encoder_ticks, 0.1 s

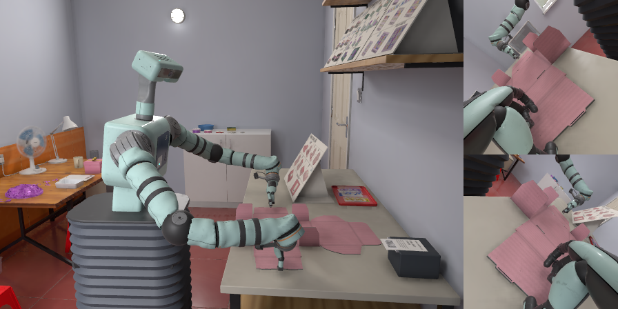R joints 42 47 -26 69 127 -96 -52, 517 -263 11, -1 13 -99, 1 99 13, 32, tips 13 9 91, 13 70 91, 5 36 62. L joints 46 51 -37 70 131 -87 -56, 519 251 12, -1 -12 -99, 0 99 -12, 32, tips 13 -9 91, 13 -70 91, 5 -37 63. Torso joints 225. Base. Camera 433 -1316 573, -5 98 -20, 100 5 -2
2521,2578,1757,2839,3488,959,1456,32,13,9,91,13,70,91,5,36,62,2570,2626,1625,2848,3542,1057,1416,32,13,-9,91,13,-70,91,5,-37,63,225,0,0,2048

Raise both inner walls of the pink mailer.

2521,2559,1751,2827,3467,970,1441,32,13,9,91,13,70,91,5,36,63,2566,2608,1622,2840,3520,1073,1404,32,13,-9,91,13,-70,91,5,-37,63,225,0,0,2048
